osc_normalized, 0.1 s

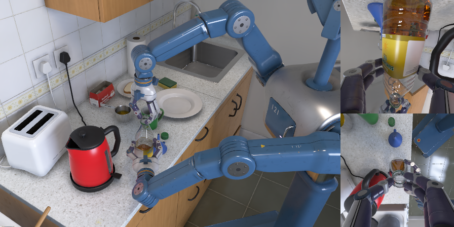R 610 -184 264, 1 0 -100, -72 69 -1, 20, tips 0 -15 145, 12 22 146, -12 20 146. L 607 -173 142, -18 -98 1, 98 -18 0, 63, tips 0 45 145, 12 -35 146, -12 -36 147. Camera 765 667 942, -23 -76 -61, -97 26 4

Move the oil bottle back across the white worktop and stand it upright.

[0.000, 0.000, 0.000, 0.000, 0.000, 0.000, 0.92, 0.000, 0.000, 0.000, 0.000, 0.000, 0.000, 0.000, 0.000, 0.000, 0.001, 0.006, -0.001, 0.005, -0.001, 0.000, 0.05, 0.000, 0.051, 0.000, 0.000, -0.038, 0.000, 0.000, -0.038, 0.000]
